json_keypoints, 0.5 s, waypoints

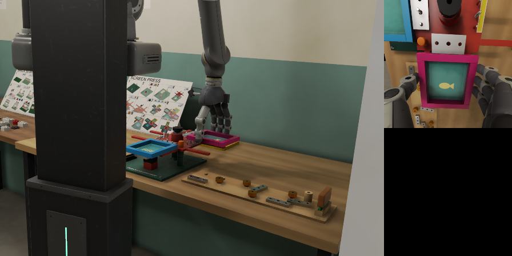R 462 -164 938, 0 1 -100, 97 -25 0, 125, tips 0 -77 176, 30 70 178, 0 70 178, -30 71 179. Base. Camera -848 -532 1267, 92 31 -22, 33 -94 5
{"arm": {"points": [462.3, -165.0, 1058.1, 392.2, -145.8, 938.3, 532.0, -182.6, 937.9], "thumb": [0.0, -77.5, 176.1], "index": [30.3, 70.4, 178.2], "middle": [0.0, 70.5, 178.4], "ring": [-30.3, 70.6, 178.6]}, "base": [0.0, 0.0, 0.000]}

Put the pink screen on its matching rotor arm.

{"arm": {"points": [461.3, -162.6, 1047.4, 398.3, -146.9, 927.5, 524.0, -178.8, 927.4], "thumb": [0.0, -59.3, 178.2], "index": [30.3, 60.4, 179.1], "middle": [0.0, 60.5, 179.3], "ring": [-30.3, 61.7, 179.6]}}
